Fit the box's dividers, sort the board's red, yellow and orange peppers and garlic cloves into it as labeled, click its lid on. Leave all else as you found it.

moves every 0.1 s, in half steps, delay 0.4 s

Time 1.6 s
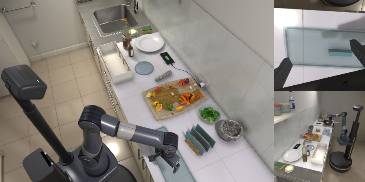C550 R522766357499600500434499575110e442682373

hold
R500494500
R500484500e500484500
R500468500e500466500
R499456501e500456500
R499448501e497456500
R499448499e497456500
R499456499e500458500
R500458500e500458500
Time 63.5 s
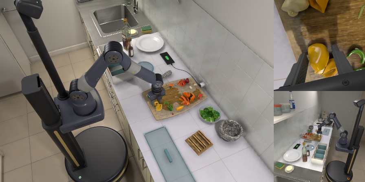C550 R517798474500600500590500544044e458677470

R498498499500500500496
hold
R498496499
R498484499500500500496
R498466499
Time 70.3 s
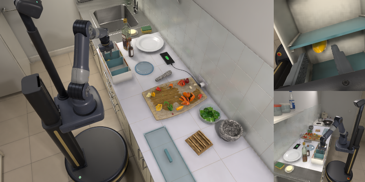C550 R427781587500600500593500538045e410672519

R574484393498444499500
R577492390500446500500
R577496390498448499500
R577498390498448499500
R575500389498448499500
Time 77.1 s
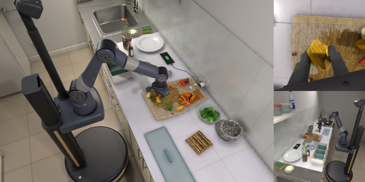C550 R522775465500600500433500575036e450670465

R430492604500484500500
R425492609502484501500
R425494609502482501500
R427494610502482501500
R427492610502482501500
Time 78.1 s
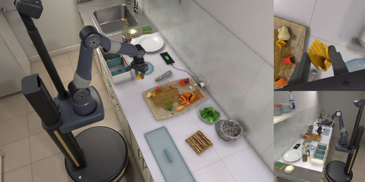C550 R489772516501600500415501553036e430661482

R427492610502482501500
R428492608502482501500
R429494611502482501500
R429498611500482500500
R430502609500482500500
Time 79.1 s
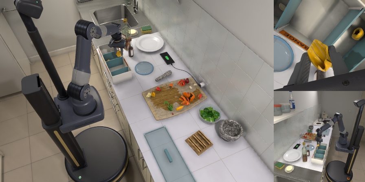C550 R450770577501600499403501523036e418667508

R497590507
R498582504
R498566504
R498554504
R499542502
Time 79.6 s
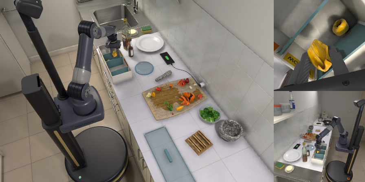C550 R441787590500600500401500514036e417677524

R498522499
R499504497
hold
hold
hold
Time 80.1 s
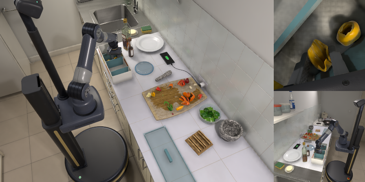C550 R440803592500600500401500514036e419686532

hold
hold
R502498496
hold
hold
hold
R499498497500500500511
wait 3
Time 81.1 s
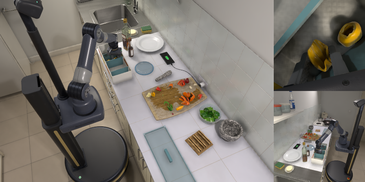C550 R441803591500600500401500514036e420686532

R499488497
R499468497
R499446497
R499428497
R502414496
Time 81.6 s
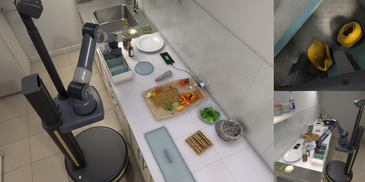C550 R441803591500600500401500514047e420686532

R502398495
R514404478500504500509
R536424454500514500500
R558452429500524500500
R572470412500528500500
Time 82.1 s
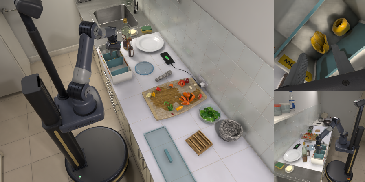C550 R441785591500600500401500514047e417679525

R583482401500528500500
R584490399500528500500
R582494399498528499500
R583496397498526499500
R586498396500526500500
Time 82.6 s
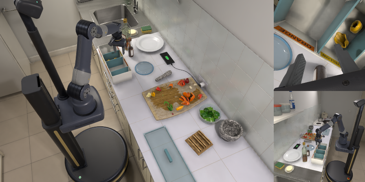C550 R457769572500600501406500534056e420667507

R586500396500526500500
R584500399498526499500
R585500398498526499500
R584500399498526499500
R585500398498526499500
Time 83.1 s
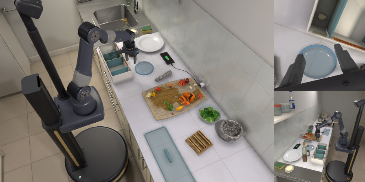C550 R479768545500600501417499556056e427664495

R586500396500528500500
R584500399500528500500
R586498400499526497500
R584498399498524499500
R584500399498526499500
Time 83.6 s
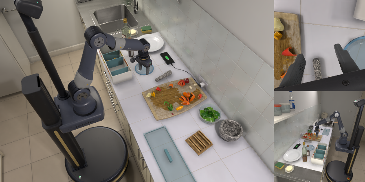C550 R500769520500600500432500573056e435664487

R585502398498526499500
R583502401499526497500
R583502401501526498500
R578504403500524500500
R572506412498524499500
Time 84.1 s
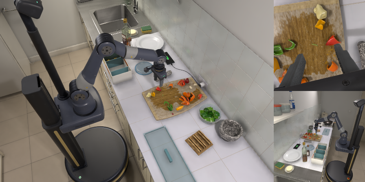C550 R524769493500600500453500588056e448670478

R558506429498520499500
R542504449501516498500
R524502471501508498500
R508500488
R499498497498500499500
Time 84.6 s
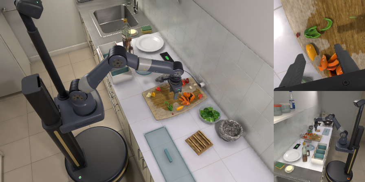C550 R545770467500600500474500597056e463682467

hold
hold
hold
hold
R497498503
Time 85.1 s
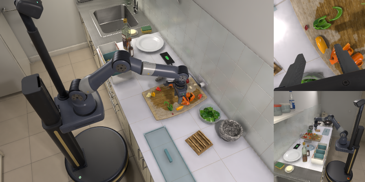C550 R550771462500600500479500598056e468687464

hold
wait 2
R506514501500494500496
R514534502500488500500
R525556502500480500496
R529570504500476500500
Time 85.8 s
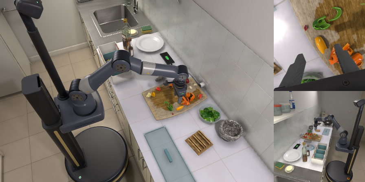C550 R549771462500600500479500598056e468687464

R521574503500482500496
R510568502
R503554499501498498496
R500544500
R498536499
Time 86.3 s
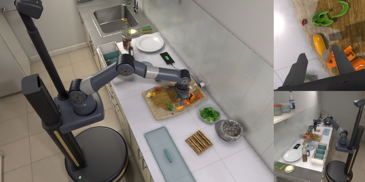C550 R555784463499600500465500594044e475698465

R500528500
R498516499
R498504499
hold
R498498499500500500496
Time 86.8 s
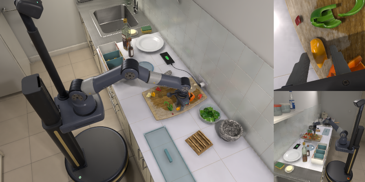C550 R556797463500600500463500593040e478703464

hold
R498498499500500500496
R497498501500500500496
hold
R500498500500500500496
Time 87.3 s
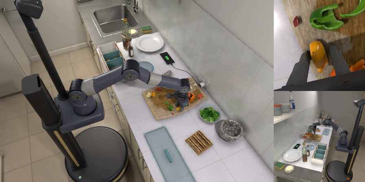C550 R556799463500600500463500593036e479704464

hold
R498498499500500500496
hold
R498498499499500497496
hold
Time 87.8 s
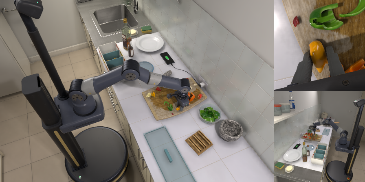C550 R556799463500600500463500593028e479704464

R497498501500500500500
R497496501
R498484499500500500496
R498466499
R496448498
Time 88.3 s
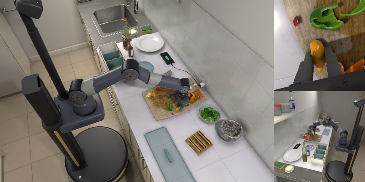C550 R556799463501600500463500593022e478704465

R496436500
R498426499500500500506
R498424499
R498436499
R497454501
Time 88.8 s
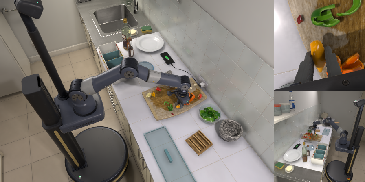C550 R556789463501600500463500593022e476699465

R497476501
hold
hold
hold
R484498512
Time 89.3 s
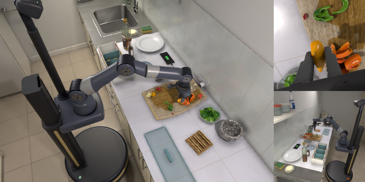C550 R556775463500600500463500593022e473695465

R467498531
R445496554
R430496569
R417494584
R409496591
R408496593
